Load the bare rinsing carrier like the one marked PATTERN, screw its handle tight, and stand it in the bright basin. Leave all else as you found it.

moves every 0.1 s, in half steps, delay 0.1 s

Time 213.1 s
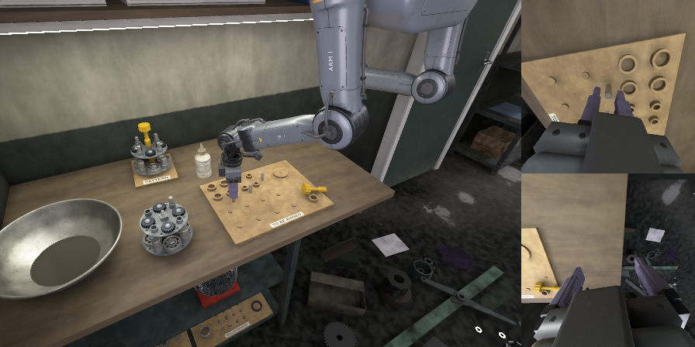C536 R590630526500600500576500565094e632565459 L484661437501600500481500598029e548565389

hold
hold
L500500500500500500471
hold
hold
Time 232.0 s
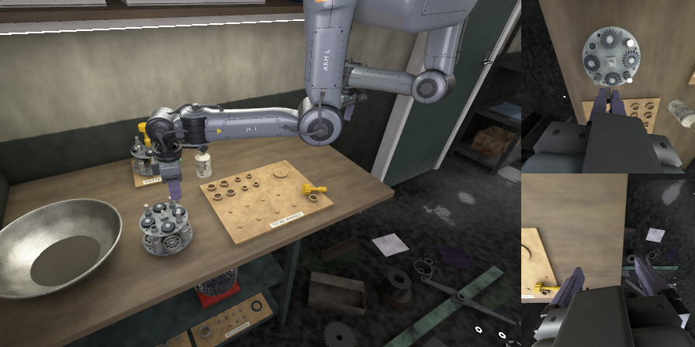C536 R590630526500600500576500565094e632565459 L446631397500600500472500596012e536567396

L449504443
L465514461
L482528481
L496538493
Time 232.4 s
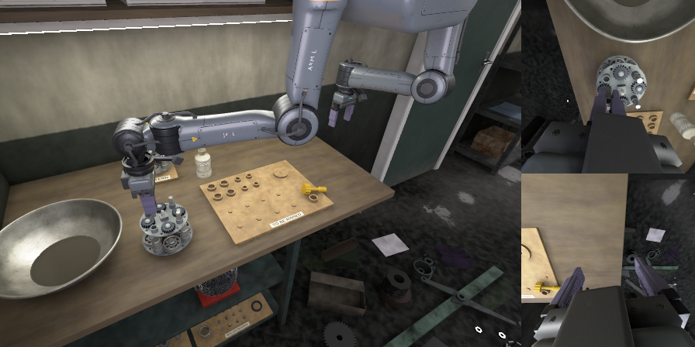C536 R590630526500600500576500565094e632565459 L434632384500600500473500596012e523567396

L501526501
hold
hold
hold
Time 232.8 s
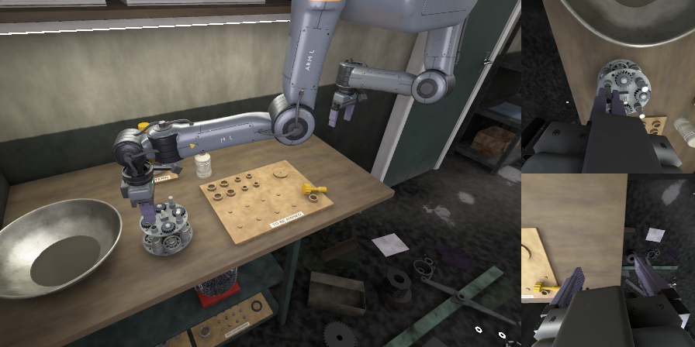C536 R590630526500600500576500565094e632565459 L434638383500600500473500596012e522567396

L501508499
L501518499
L500522500
L501524501
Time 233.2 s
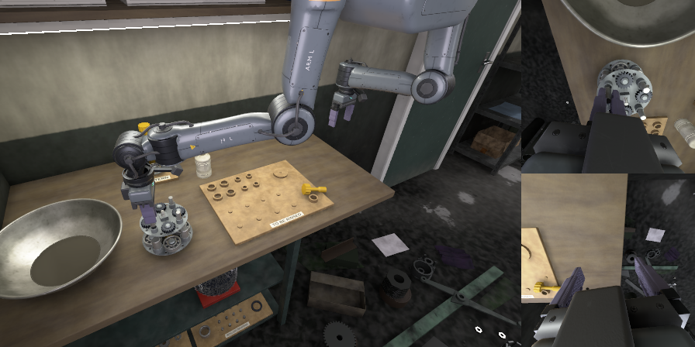C536 R590631526500600500576500565094e632565459 L434640383500600500473500596012e522567397

L500522500
L500518500
L500510500
hold
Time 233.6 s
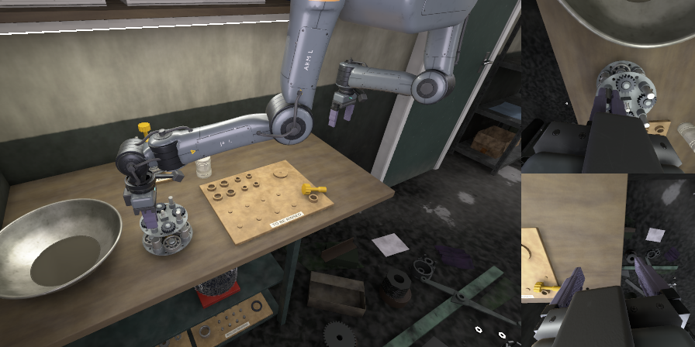C536 R590630526500600500576500565094e632565459 L434645383500600500473500596012e521567397

hold
L500500500500500500510
hold
hold
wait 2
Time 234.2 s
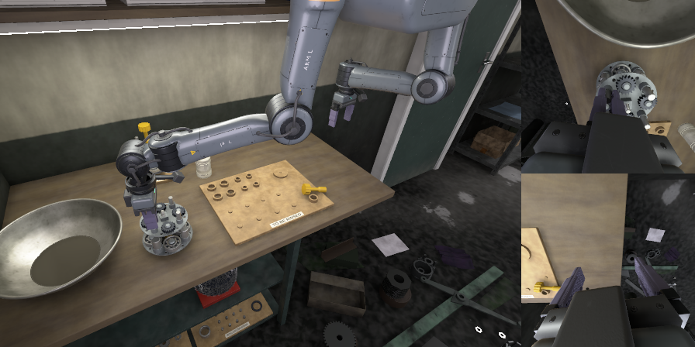C536 R590630526500600500576500565094e632565459 L434645383500600500473500596018e521567397

hold
L500496500
L500482500
L501468501
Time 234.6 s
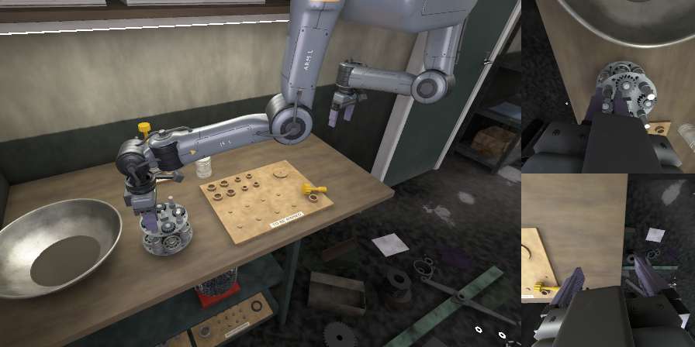C536 R590631526500600500576500565094e632565459 L434644383500600500473500596022e521567397

L513470515497502500500
L521480528496502502500
L516490521
Le507500487
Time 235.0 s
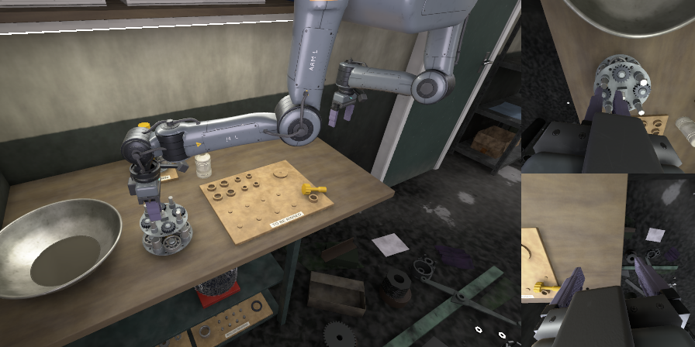C536 R590630526500600500576500565094e632565459 L437638387499600498474502596022e525567396

hold
L503502497500500500534
L518500522497500500500
L544496552494502500500
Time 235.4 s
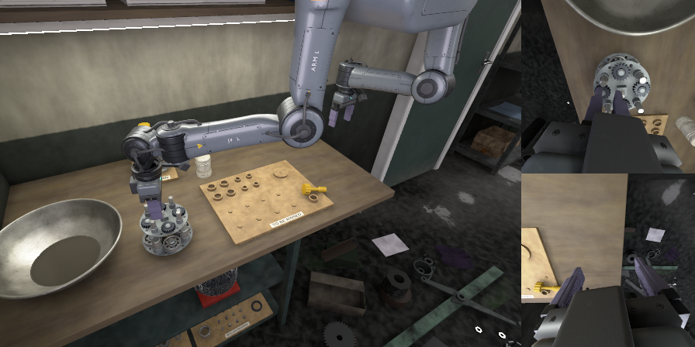C536 R590631526500600500576500565094e632565459 L438638388499600498473502596022e527567394

L566498570494504503500
L574502573496504502500
L574504570497502500500
L576504569499502501500
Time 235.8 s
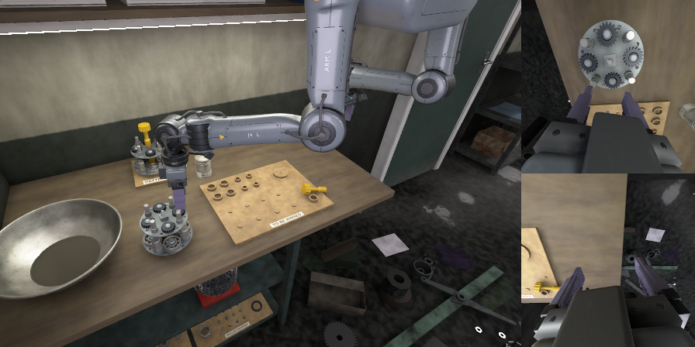C536 R590631526500600500576500565094e632565459 L452638403498600493476506597056e539566389

L580506567500502500500e538486456
L583506564501502499500
L582506558501504499500
L585508558503502497500
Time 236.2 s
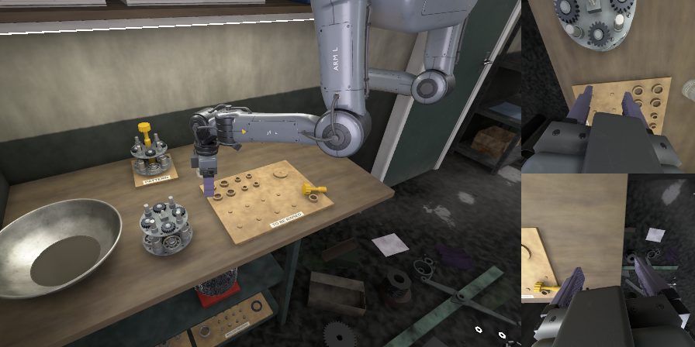C536 R590631526500600500576500565094e632565459 L470639418498600493477506597056e547563379

L586508554504502496500
L588510553504502496500
L591510550503502494500
L593510547504500493500
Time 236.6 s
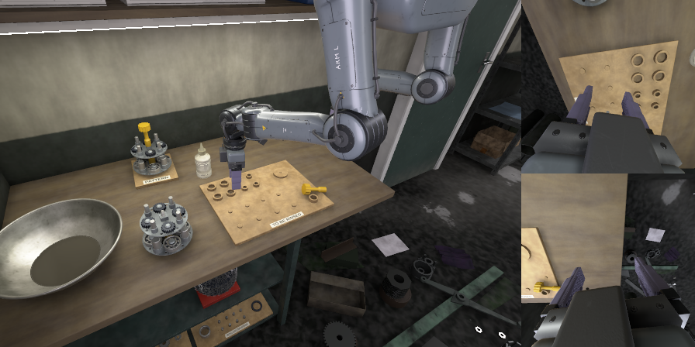C536 R590631526500600500576500565094e632565459 L489641430500600495479505598056e550561372

L593510544504500493500
L595512543504500493500e505494489
L595514540505500491500e510494493
L594514537505500491500e517496500
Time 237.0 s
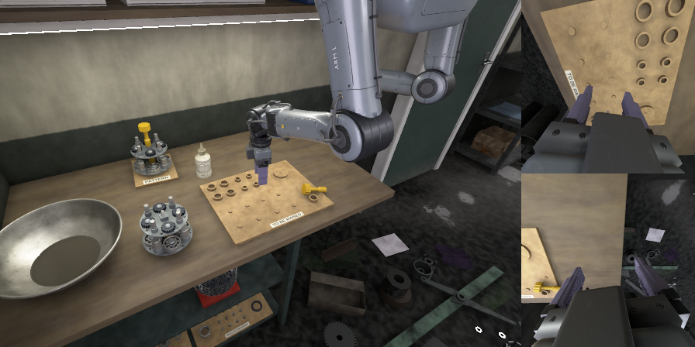C536 R590630526500600500576500565094e632565459 L510643440505600498479503598056e551559368

L597516534505500491500e521496506
L599518533505500489500e526494511
L598520530504500487500e532494516
L596522527504498487500
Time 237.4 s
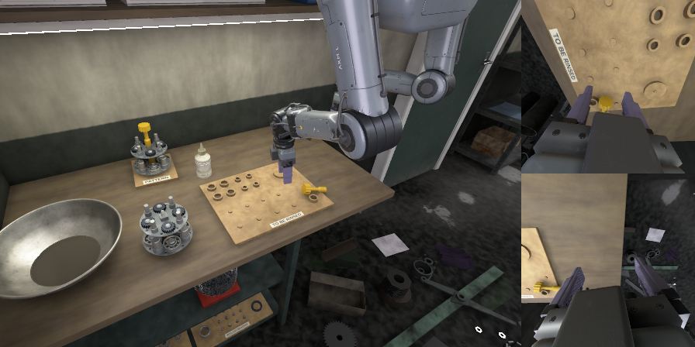C536 R590630526500600500576500565094e632565459 L532647447513599502479501598056e555558369

L581524522504498490500
L558526514503500491500
L531520508
hold
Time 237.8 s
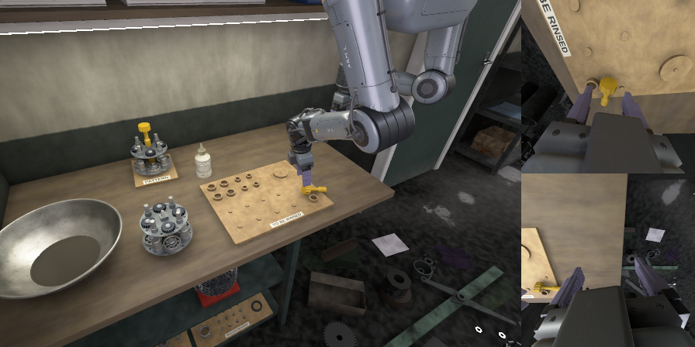C536 R590631526500600500576500565094e632565459 L548653452520598504479501598056e562557374

L500500500
hold
L500500500500498500495
L500512500
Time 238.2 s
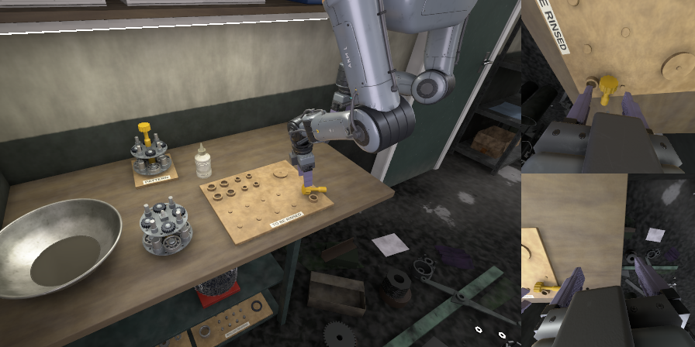C536 R590631526500600500576500565094e632565459 L548653452520598504479500598056e562557374

L500528500
L501540501501500499500
L501544501
L500540500
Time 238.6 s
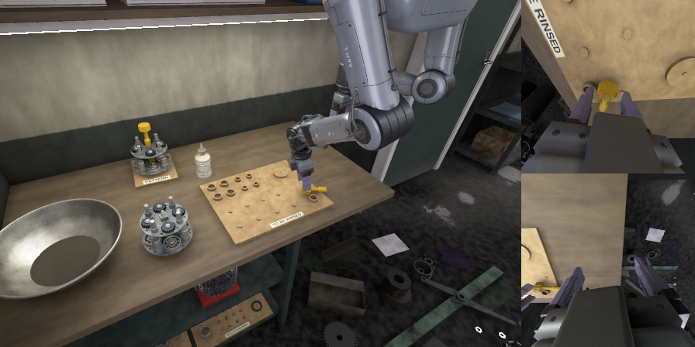C536 R590630526500600500576500565094e632565459 L548660452521598505478500598051e563557378

L499532501e488508510
L500520500e486506503
hold
hold
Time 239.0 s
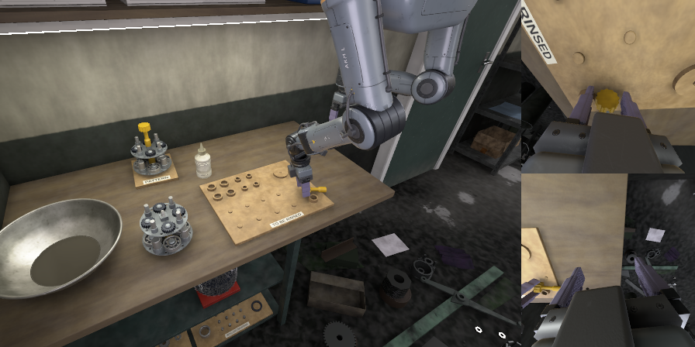C536 R590630526500600500576500565094e632565459 L548666452521598505478500598051e561559381

L500500500500498500460
L500500500500498500460
L500500500500500500460
L500500500500500500460
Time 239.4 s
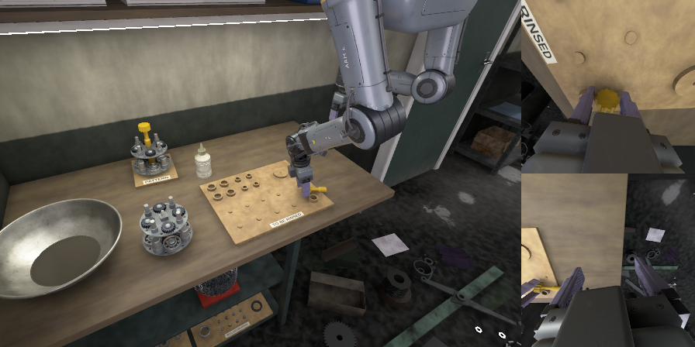C536 R590631526500600500576500565094e632565459 L548666452521598505477500597042e562559381

L500500500500500500490
L500486500500500500490
L497466500501500501490
L491442497506502508500
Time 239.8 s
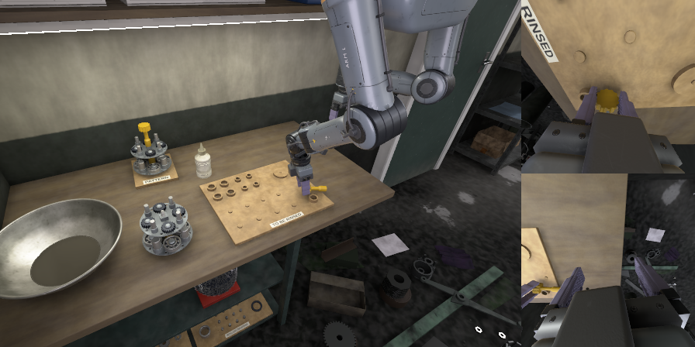C536 R590630526500600500576500565094e632565459 L548664452520598505477500597040e562558380

L481418493509502517500
L467408488511502521500
L454410484512502522500
L440420482512504525500
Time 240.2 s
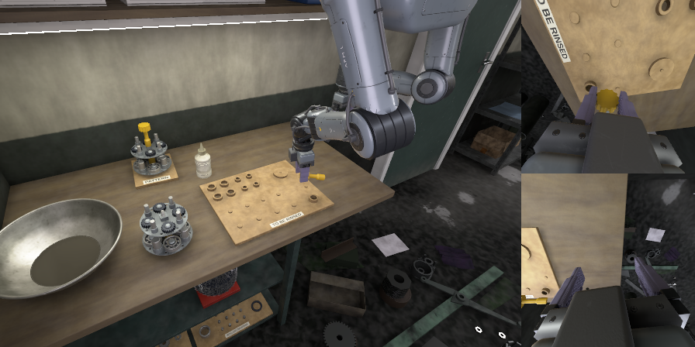C536 R590631526500600500576500565094e632565459 L543646450508599512479490597040e559555366

L429430477511504527500e420492436
L419438473511504527500e421488444
L414446469509504528500
L411456466506504528500
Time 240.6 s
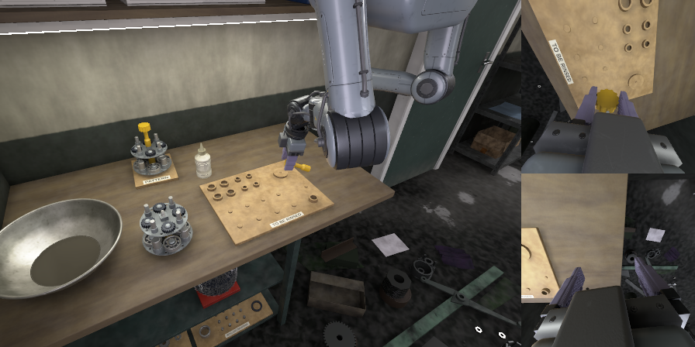C536 R590630526500600500576500565094e632565459 L527630445488597520485478597040e543553352

L408464463505506530500
L407468462505506530500
L405472460504506528500
L404476459502506530500
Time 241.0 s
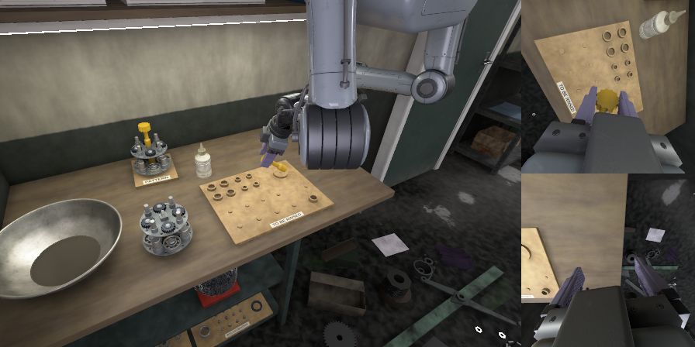C536 R590630526500600500576500565094e632565459 L506622436468591525495472596040e531547342

L404480456501506531500e448464465
L407484453501506531500e447464469
L407486453500506533500e452464472
L407488453500508533500
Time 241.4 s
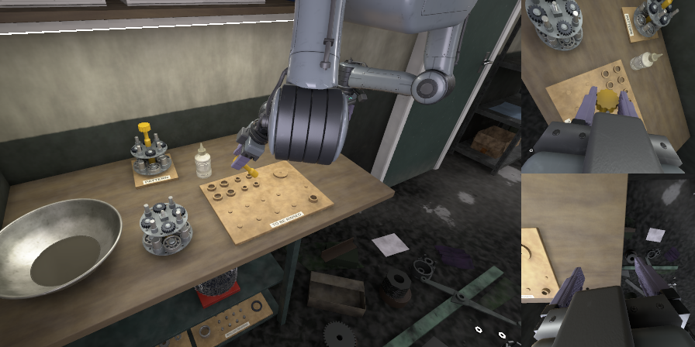C536 R590631526500600500576500565094e632565459 L485618426449581528507472596040e520539334

L408490452497508533500
L408494449495506534500
L411496449495506534500
L409498447494508533500
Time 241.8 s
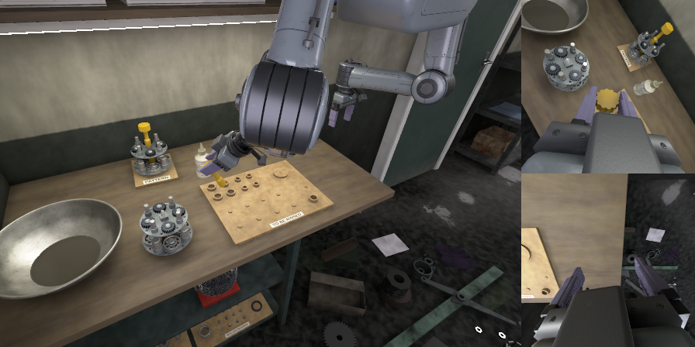C536 R590630526500600500576500565094e632565459 L465616415431567529519478596040e511532330

L409500447493508534500e473490499
L415502447491508536500e480500506
L419506449491506536500e490510510
L431508454492506531500
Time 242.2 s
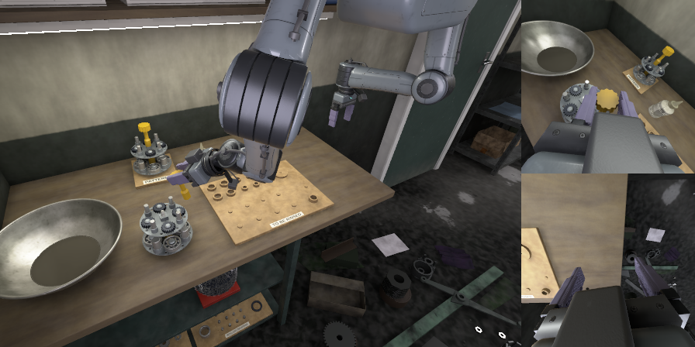C536 R590630526500600500576500565094e632565459 L445617403418548530529490595040e506530329

L447508463492504526500
L468506478495502514500
L488502492497500506500
hold
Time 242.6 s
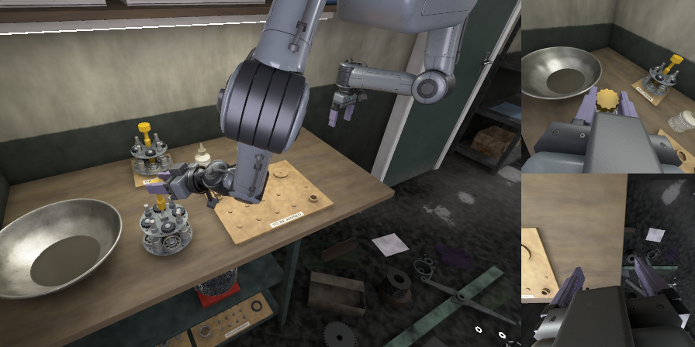C536 R590630526500600500576500565094e632565459 L435618396412536531533500594040e506533332

hold
L501502501
L501506501
L501512501500500497500
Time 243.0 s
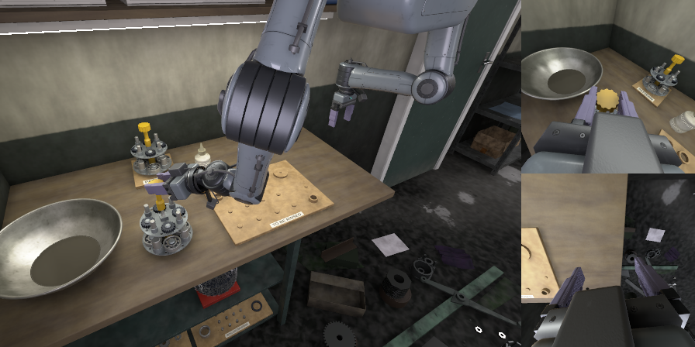C536 R590631526500600500576500565094e632565459 L435619396412536531533500594040e506534332

L501516501
L500518500
L500516500
L501514501
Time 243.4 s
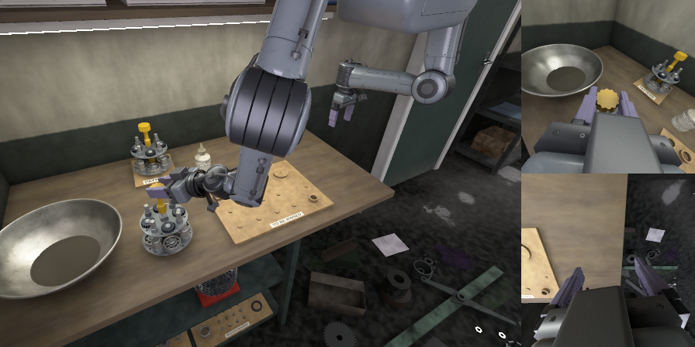C536 R590630526500600500576500565094e632565459 L435622396412537530533500595040e507536333

L500510500
L500508500
hold
hold
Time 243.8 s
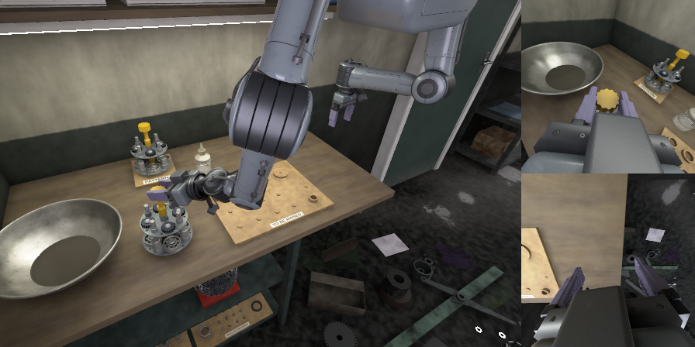C536 R590631526500600500576500565094e632565459 L435624396412537531533500594040e508537335

hold
L500500500
hold
hold
hold
L500500500500500500517
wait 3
